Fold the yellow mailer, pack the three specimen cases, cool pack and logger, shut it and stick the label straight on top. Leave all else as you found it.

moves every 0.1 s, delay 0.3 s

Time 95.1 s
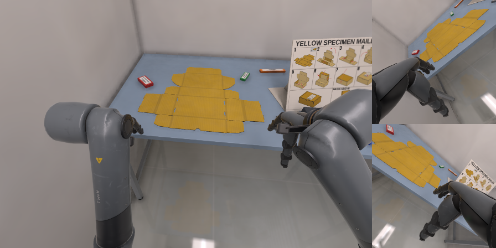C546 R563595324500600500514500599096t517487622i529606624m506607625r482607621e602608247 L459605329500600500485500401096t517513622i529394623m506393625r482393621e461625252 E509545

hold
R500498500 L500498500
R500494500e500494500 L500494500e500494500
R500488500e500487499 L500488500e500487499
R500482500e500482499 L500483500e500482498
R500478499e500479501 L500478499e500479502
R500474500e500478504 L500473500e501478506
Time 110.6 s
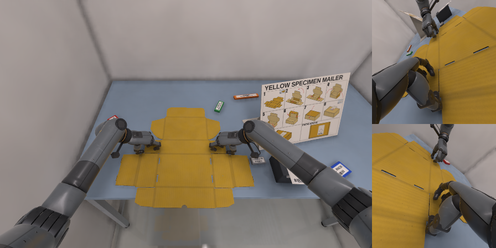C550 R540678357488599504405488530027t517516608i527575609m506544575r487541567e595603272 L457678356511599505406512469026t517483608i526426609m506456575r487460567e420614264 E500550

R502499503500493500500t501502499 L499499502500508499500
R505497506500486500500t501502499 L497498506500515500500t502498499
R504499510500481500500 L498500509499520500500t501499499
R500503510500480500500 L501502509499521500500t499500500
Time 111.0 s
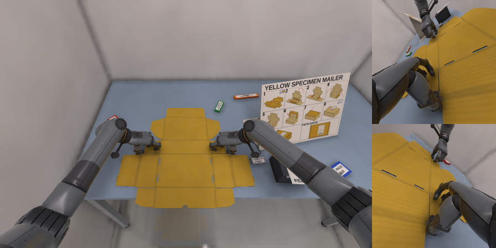C550 R541678358488599503403488523025t517518607i527575609m506544575r487541567e594602274 L457678357512599504404513477025t518482607i526426609m506456575r487460567e420614266 E500550

R495503506500487500500t500499501 L504502506500513500500
R493501501500495500500 L506501502
R493501498 L507501499500501500500
R491502499 L509501499
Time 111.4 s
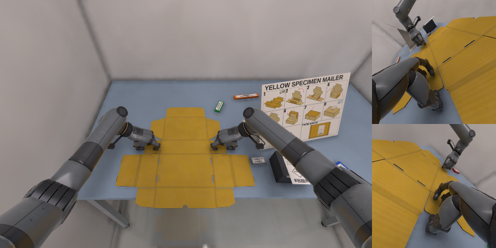C551 R540678360488599500401488501025t518518607i527575609m506544575r487541567e586599283 L457679359513599500401513499025t518482607i526426609m506456575r487460567e424606279 E500550

R492503500t500502499 L508502500t499499500
Lt500497499
R493503499t499504499 L507503500
Rt499505499 Lt499496499
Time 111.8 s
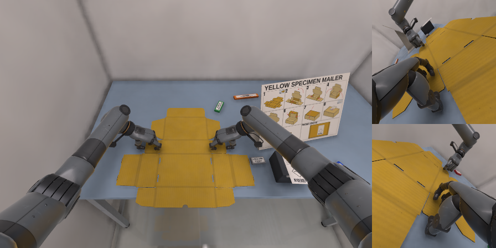C550 R539678361489599501401489500028t518515609i527575609m506544575r487541567e585599285 L458678360512599500401512500028t517485608i526426609m506456575r487460567e425606280 E500550

Rt500506498 Lt499495499
R493502500 L507502500
R493498500t500507498 L507498500t499494498
R492493500 L508494500t500493498
R491491500t500508497 L508491500
R491490499t500509497 L508490500t500491497
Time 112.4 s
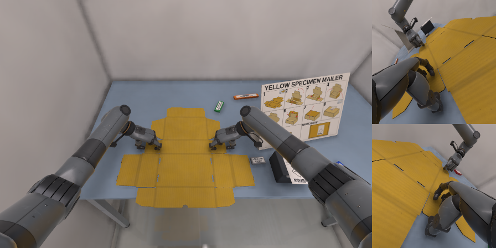C550 R539678361489599500401489500029t517514609i527575609m506544575r487541567e586599284 L459678359511599500401511500028t517486609i526426609m506456575r487460567e424607280 E500550

R490490498t500510496 L509490500
R490491499 L510491500t500490496
R489492499t501510496 L510491500
R487492499t501510496 L511491500t500489496
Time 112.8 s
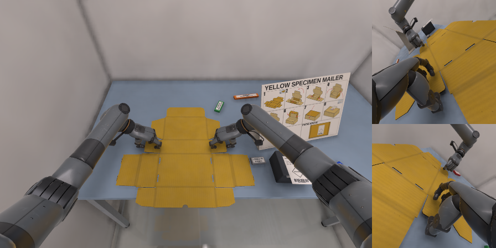C550 R539674361489599501401489500028t516515609i527575609m506544575r487541567e588599284 L459674359511599500401511500028t517486609i526426609m506456575r487460567e423607279 E500550

R486492499 L513492500t500490496
R485493499t502509496 L514493500
R484495499t502508497 L515494500
R484496499t502507498 L516496500
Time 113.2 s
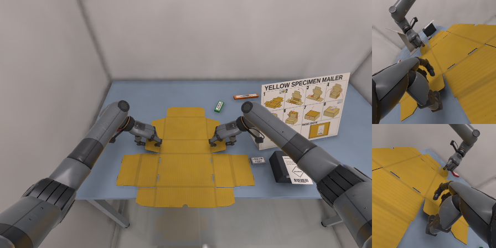C550 R538669361489599501401489500025t516518607i527575609m506544575r487541567e589598284 L460670360511599501401511500025t517482607i526426609m506456575r487460567e422607278 E500550

R484498499t502504500 L516498500
R485500499t502502501 L514500500t501497501
R489503499t502501502 L510503500t501499502
Rt502500503 Lt501500503
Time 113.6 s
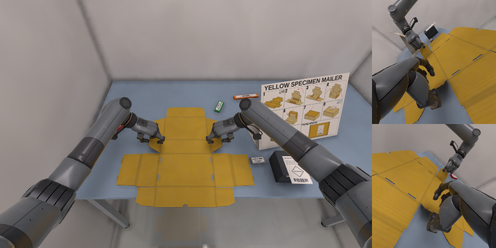C550 R534665362489599501401489500020t517523604i527575609m506544575r487541567e590597284 L464665360511599501401511500020t517477604i526426609m506456575r487460567e422607278 E500550

Rt501499503 L504507499t501501503
Rt501498504 L504507499t501502504
Rt501497504 Lt500503504
Rt501497504 Lt500504505
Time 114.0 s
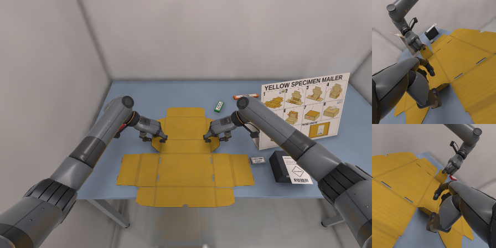C550 R532663362488599501401488499021t518522605i527575609m506544575r487541567e589597285 L466664360512599501401512501020t517477604i526426609m506456575r487460567e423607279 E500550

Rt501497504
Lt501504504
Rt501498504
Rt501499503 Lt501502503
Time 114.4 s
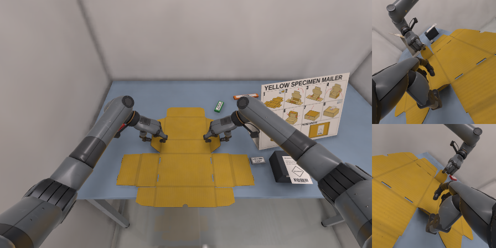C550 R532663362489599501401489499025t517518607i527575609m506544575r487541567e590597285 L466663360511599501401511501024t517482607i526426609m506456575r487460567e423607279 E500550

hold
Rt501503501 Lt500499502
Lt500497501
Rt501505500
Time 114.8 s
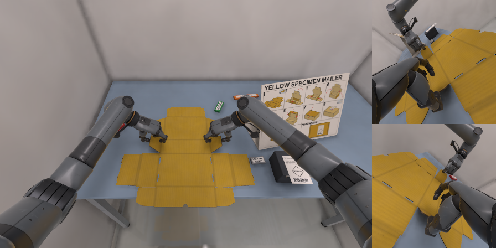C550 R532663362489599501401489499029t517514609i527575609m506544575r487541567e590597285 L466664360511599501401511501028t517485609i526426609m506456575r487460567e423607279 E500550

Rt501506500 Lt500495500
R496507499t501507499 L503507500t501494500
R502503500t501508499 L499504501t501493499
R509502501e505496500 L496499499499498499500t501493499
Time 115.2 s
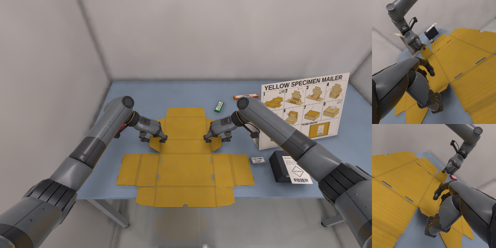C550 R532663362489599501401489500030t517514609i527575609m506544575r487541567e590597284 L466664360511599501401511501029t517486609i526426609m506456575r487460567e423607279 E500550

R517506501t502506500 L506491488499495500500t501493499
R521512500t501503500 L520486475500491502500t500497499
R516521497t499498500 L531497469499484505500t499501500
R509526498t499496500 L535514470499478507500t499503500
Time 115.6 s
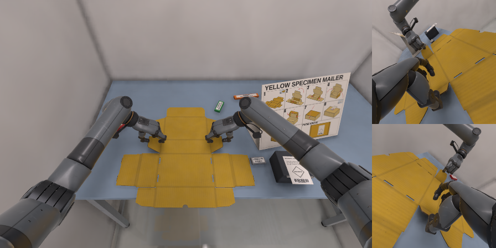C551 R537665361488599500401488500022t518521608i527575609m506544575r487541567e592596282 L468662355511599500401511496022t518479608i526426609m506456575r487460567e421609273 E500550

R504519500 L529530478499481506500
L520537487499487504500t500502500
L510532493500493502500
L503521497
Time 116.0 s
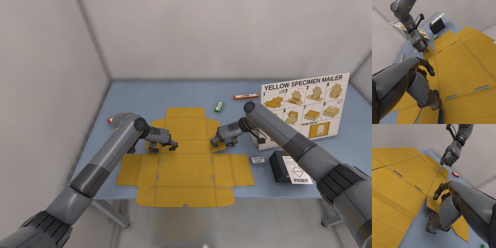C550 R540673361487599500401487500025t518519608i527575609m506544575r487541567e588598284 L479667346502600500404502471024t517481608i526426609m506456575r487460567e423617260 E500550

L499516499
R498500500 L500514500
R488497501 L500509500
R478493501
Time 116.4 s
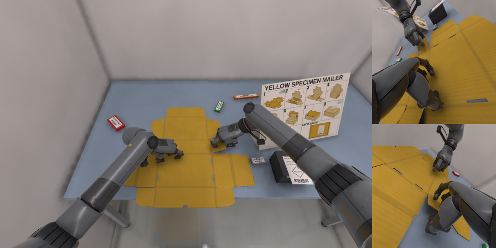C550 R541674361488599500401488500025t518518608i527575609m506544575r487541567e588598284 L482678344500600500406500465025t517482608i526426609m506456575r487460567e426619257 E500550

R476489500 Li500499501
R480486501500502500500
R483487504500511500500
R482490506500522500500t500500499 Li500498501
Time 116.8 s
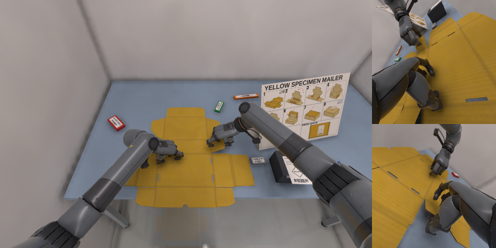C550 R533671361488599500401488500025t518518608i527575609m506544575r487541567e587598284 L482679344500600501406501465025t518482607i526426608m506456575r487460567e427619257 E500550

R480493507500529500500 L500504499
R479497508500532500500t499500499
R479502508500533500500
R479506508501533500500
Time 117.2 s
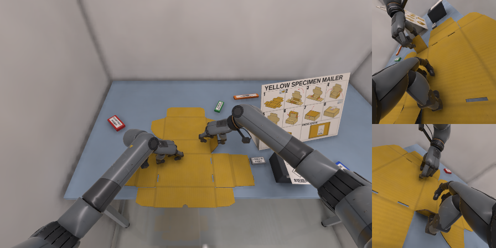C550 R525666363489599503405488528026t518517608i527575609m506544575r487541567e590601279 L482679344500600501406501465025t517482607i526426608m506456575r487460567e427619257 E500550

R482510507501533500500 Li500498502
R486514506501532500500 Lt499501502
R491516505501530500500t501501500 Li500497502
R494517503501525499500
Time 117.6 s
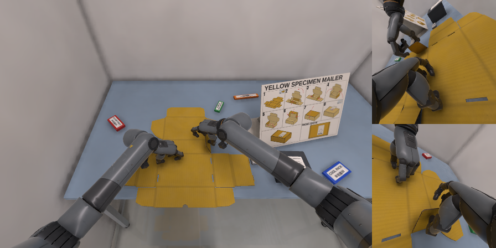C550 R517668366491599507429489569026t516517607i527575609m506544575r487541567e585609272 L482679344500600501406501465025t517482607i526426608m506456575r487460567e427619257 E500550

R496519502501515499500t501501501
R497518501 L499502500
R499512500 L500488500
R500505500 L497472501500502500500
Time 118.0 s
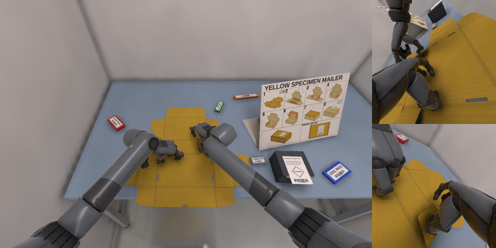C550 R514674368494599511457488589025t517518607i527575609m506544575r487541567e572618265 L482679344500600501406501465025t517482608i526426609m506456575r487460567e427619257 E500550

Rt500500501 L485466508500512496500t500500499i500501499
L471469515501521493500
L464476521501523492500i500502499e485481531
Rt500499501 L462483523500520493500
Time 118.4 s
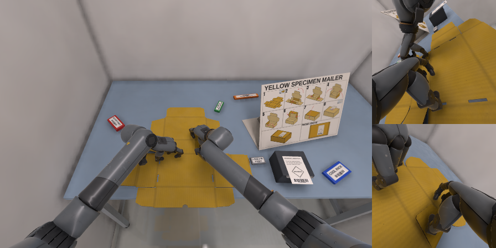C550 R513676368494599511458487590024t518519607i527575609m506544575r487541567e570618265 L479669345502600501404502472027t517483609i527423610m506456575r487460567e423618260 E500550

L463495526500512495500
L466509527
L477527519
L491537510
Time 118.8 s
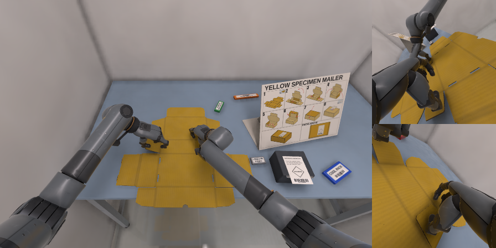C550 R513676368495599511458487590025t517518607i527575609m506544575r487541567e570618264 L462663356513599500401513500025t517482608i527425609m506456575r487460567e418609272 E500550

L499527503500500501500
hold
Rt500499502
hold
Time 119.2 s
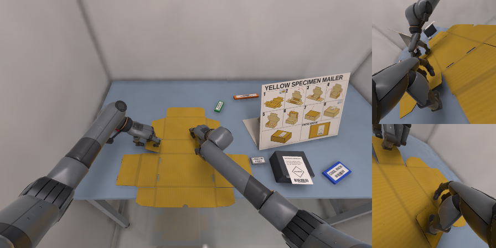C550 R513676368495599511458488590025t517518607i527575609m506544575r487541567e570618264 L458674359513599500401513500025t517482608i527425609m506456575r487460567e422606279 E500550

hold
L500501501
L506499501
Rt501499501 L518495501
L524491501
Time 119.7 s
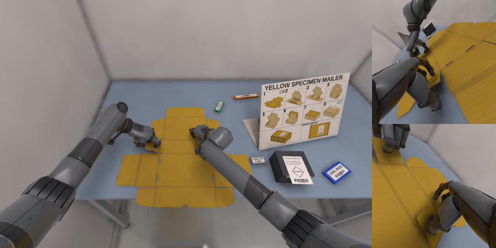C550 R513675368495599511458487590025t517518608i527575609m506544575r487541567e570618264 L458674359512599500401512500025t517482608i527425609m506456575r487460567e422606279 E500550

L522486500
L519485502500494500500t501500500
L518488505500483500500
L519491507500474500500
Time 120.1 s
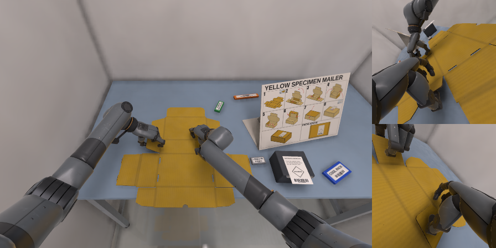C550 R513676368495599511458487590025t517518607i527575609m506544575r487541567e570618264 L466670360512599500401512500026t517483608i527425609m506456575r487460567e424607278 E500550

L521494507500469500500t500499499
Rt500498502 L522499507500467499500
L521504508501467499500
L518508507501468500500
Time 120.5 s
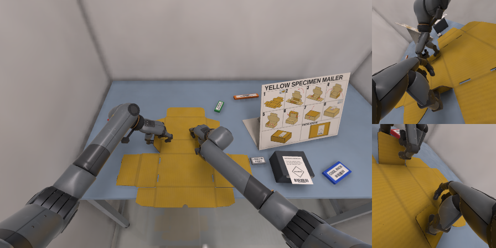C550 R514676368495599511458488590025t517518607i527575609m506544575r487541567e571618264 L473666362511599503405512472026t518483608i527425609m506456575r487460567e425613270 E500550

L515511506501468500500t500499500e522513480
L512514505501470500500e516509485
L508517504500472501500e514506489
R504496499500492500500 L506518503500480501500e510503495
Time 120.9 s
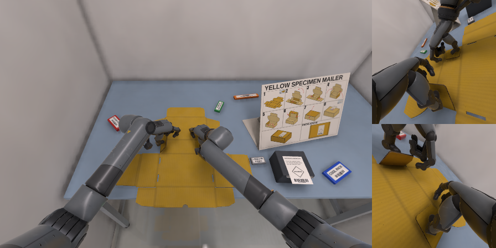C550 R513675368495599511458487590026t517518608i527575609m506544575r487541567e570618264 L481668365509599508429512430025t517482607i527425609m506456575r487460567e434620261 E500550

R509481497500478500500 L505518501501490500500e505501499
R513470495500468500500 L500505500501506501500
R514472491499464500500t500501499 L493482497501523501500
R517475484498475499500 L486468495500534500500
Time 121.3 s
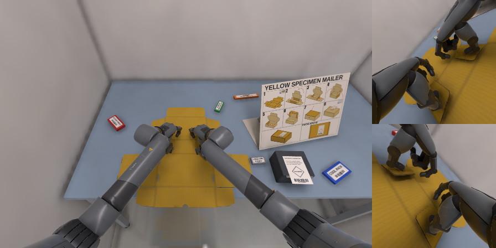C550 R514674368494599511450487586027t517517609i527575609m506544575r487541567e578615267 L485674367506599511458512410025t517482607i527425609m506456575r487460567e438621259 E500550

R522474475496496497500 L482470493499538500500
R525475465494512495500t500501499 L477470492500532500500
R525479458493520494500 L471467490500518499500t500501500
R515489454494521495500 L481471485495512500500
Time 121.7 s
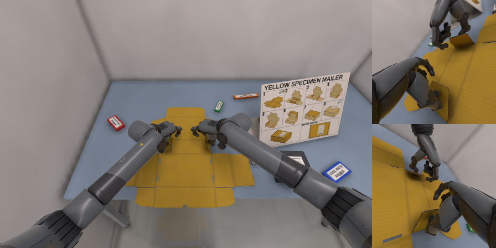C551 R523661360493600506422491562026t517517608i527575609m506544575r487541567e596603270 L480666364508599508424512436025t517482607i527425609m506456575r487460567e419612267 E500550

R499501451496520496500 L504482478486515501500
R486511451497519498500 L525492476481519502500
R481515451497518499500 L536500474479521503500
R480515452498517498500 L539508477481518503500
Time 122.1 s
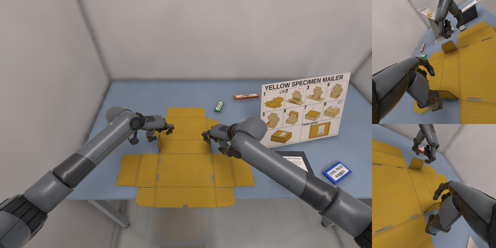C550 R529656342500600500443500582025t517518608i527575609m506544575r487541567e601607254 L474655358510600498411508455025t517482607i527425609m506456575r487460567e409605271 E500550

R479515451498516498500 L539518483485514502500
R476515453501515500500 L535528492491508501500
R472518455507513501500 L531536499
R469520458512511502500 L522531502500501500500
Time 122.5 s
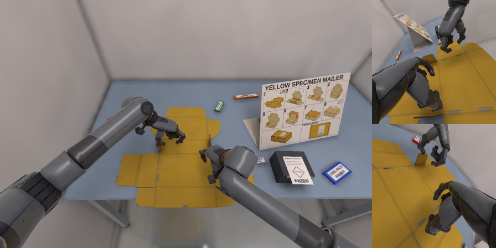C551 R520662320501600496466504594025t517518608i527575609m506544575r487541567e592616236 L490658347502595470402496479025t517483607i527425609m506456575r487460567e421602283 E500550

R467521459515509502500 L510515501
R472517467513506502500
R485508484
hold
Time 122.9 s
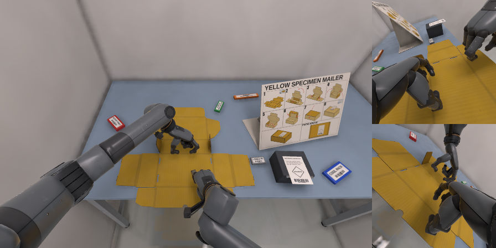C551 R509668304499600509483491598025t517518608i527575609m506544575r487541567e581619215 L499670347501594467402495483025t517483607i527425609m506456575r487460567e433602287 E500550

R501501501
hold
hold
R501502498509500501500e507497498 L500509500
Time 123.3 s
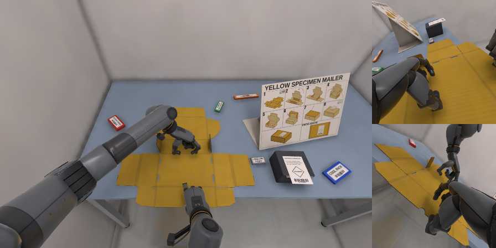C550 R504672298498598517486483598025t517518608i527575609m506544575r487541567e579618211 L500670347501594467402495483025t517483607i527425609m506456575r487460567e433603287 E500550

R502505498517500502500 L502519501
R502507496519500503500 L503520501
R503508497519500503500 L502514501
R501516497516499502500 L501511500
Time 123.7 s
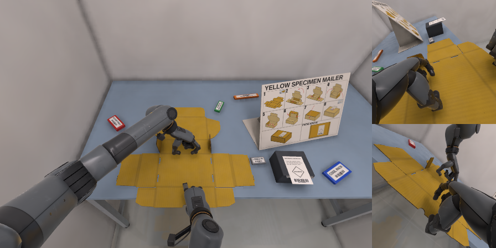C550 R505672299497596529487471595025t517518608i527575609m506544575r487541567e582617210 L500674348501594467402495482025t517483607i527425609m506456575r487460567e436603288 E500550

R499523500513499502500 L499510500
R500517507507499502500 L499507500
R501506514
R501501517500500500500 Li500499501
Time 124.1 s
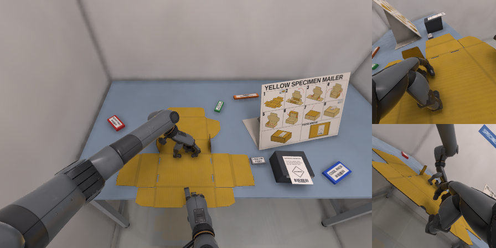C550 R504677298494587549488451586025t517518608i527575609m506544575r487541567e584617213 L500679348501594467402495482025t517483607i527425609m506456575r487460567e439603288 E500550

R500499516499500499500
R499493510493500499500
R499485505486500498500 Lt499500501i500499502
R500482504484501498500
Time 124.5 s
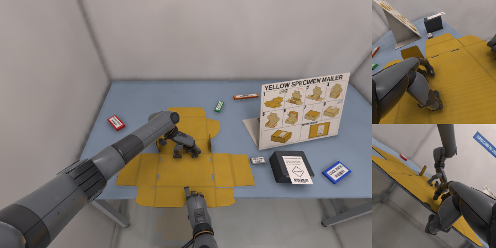C550 R505680305493585552488447584025t517518608i527575609m506544575r487541567e583619217 L500679348501595468402496483025t518483607i527426608m506456575r487460567e439603289 E500550

R500481506484500498500e490502494 Lt499499501i500498502
R500482511486499498500
R499482515487498498500 Lt499500501i500498502
R500485518488498498500
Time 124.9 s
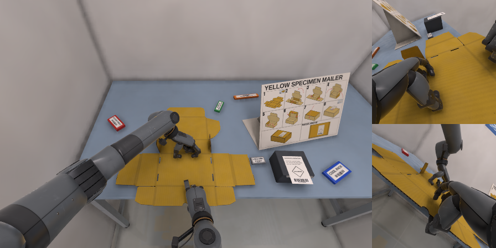C550 R505674306495593536487464592026t517517608i527575609m506544575r487541567e579619213 L500679349502595468402496483025t518482607i526426608m506456575r487460567e439603289 E500550

R499486521490498498500
R499489525495497498500
R499491528499497499500t499503499 Lt500501502
R500495530501498500500 Lt501501502i500497503
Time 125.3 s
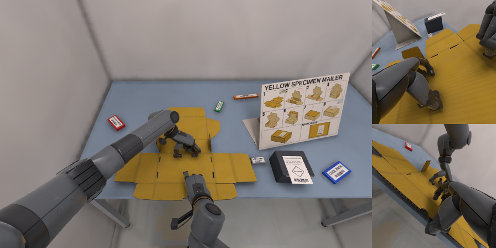C550 R504667311496598518483482597027t518516608i527575609m506544575r487541567e576621220 L500678349502595468402496482024t517482607i527426608m506456575r487460567e439602290 E500550

R501498530503497501500t499504498
R501502529507497502500 Lt502501502
R501505527511497502500
R501508523512498502500t498505498
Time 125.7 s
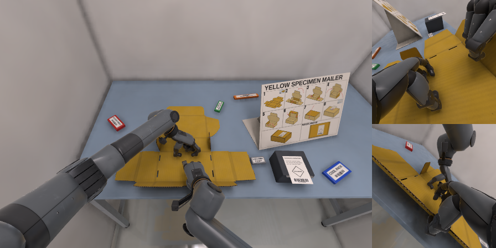C550 R504664320496599516479484596028t518516608i527575609m506544575r487541567e576623228 L500678349502595468402496482024t516481607i526426609m506456575r487460567e439602289 E500550

R501510519510498502500 Lt501502501
R501514514506497502500
R501518512502497501500t498504499
R501519509t499504500m500498499 Li500497501
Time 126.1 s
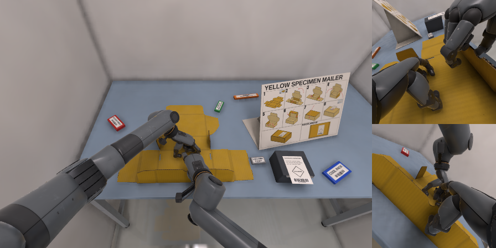C550 R503666330493595530476470592027t518517607i527575609m506545576r487541567e575623230 L500678349502595468402496482025t517482608i527425610m506456575r487460567e439602289 E500550

R502516507t500502501m500499500
R502517506499500499500t501500502e499500506 Lt500501500
R502519507e499500506 Li500498501
R503518507t501497503 Li500499501
